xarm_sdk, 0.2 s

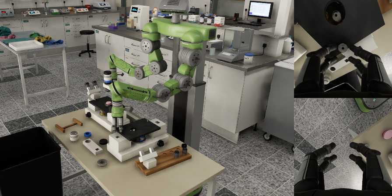R 179 -568 97, 0 0 -100, 58 81 0, 35, tips 18 -26 146, 18 25 147, -18 25 147, -18 -26 147. L 587 135 154, 0 0 -100, 61 79 0, 31, tips 18 23 146, 18 -23 147, -18 -23 147, -18 23 147. Base. Camera 1373 1384 976, -57 -72 -39, -79 62 2
right.set_servo_cartesian([179.0, -568.4, 97.4, 179.8, -0.2, 144.4])
right.set_gripper_position(234)
right.move_thumb(18.5, -25.6, 146.4)
right.move_index(18.4, 25.1, 146.6)
right.move_middle(-18.4, 25.1, 146.8)
right.move_ring(-18.4, -25.5, 146.5)
left.set_servo_cartesian([587.4, 134.6, 154.3, -180.0, 0.0, 142.3])
left.set_gripper_position(207)
left.move_thumb(18.1, 23.4, 146.3)
left.move_index(18.4, -23.2, 147.0)
left.move_middle(-18.4, -22.8, 146.6)
left.move_ring(-18.4, 23.2, 146.7)
base.move(0.0, 0.0, 0.0)

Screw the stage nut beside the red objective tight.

right.set_servo_cartesian([178.8, -568.3, 97.6, 179.9, -0.2, 144.4])
right.set_gripper_position(237)
right.move_thumb(18.5, -25.3, 147.2)
right.move_index(18.4, 25.1, 146.9)
right.move_middle(-18.4, 25.4, 146.9)
right.move_ring(-18.4, -25.8, 146.6)
left.set_servo_cartesian([590.4, 142.7, 154.6, -180.0, -0.1, 172.3])
left.set_gripper_position(208)
left.move_thumb(18.0, 23.5, 146.3)
left.move_index(18.4, -23.1, 147.0)
left.move_middle(-18.4, -22.2, 145.9)
left.move_ring(-18.4, 23.2, 146.8)
base.move(-0.1, 0.1, 0.0)
